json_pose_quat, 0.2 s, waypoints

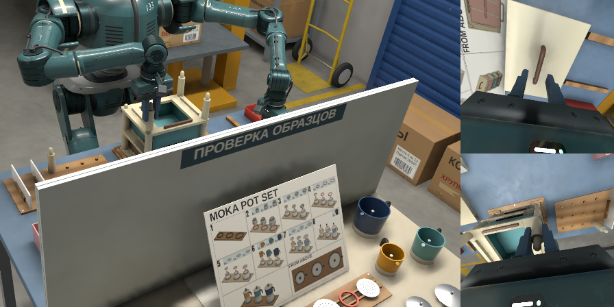R 433 -97 224, -1 1 -100, 0 -100 -1, 21. L 517 302 94, 1 0 -100, -100 -1 -1, 36. Base. Camera 1571 -776 1067, -61 54 -58, 58 80 14
{"right": {"position": [0.433, -0.097, 0.224], "rotation": [0.004, -1.000, -0.002, 0.005], "gripper": 0.021}, "left": {"position": [0.517, 0.302, 0.094], "rotation": [0.001, -0.709, 0.705, -0.004], "gripper": 0.036}, "base": [0.000, 0.000, 0.000]}

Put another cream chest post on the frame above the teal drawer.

{"right": {"position": [0.433, -0.096, 0.212], "rotation": [-0.002, -1.000, -0.001, 0.000], "gripper": 0.013}, "left": {"position": [0.518, 0.302, 0.094], "rotation": [0.004, -0.710, 0.705, -0.004]}, "base": [-0.001, 0.000, 0.000]}
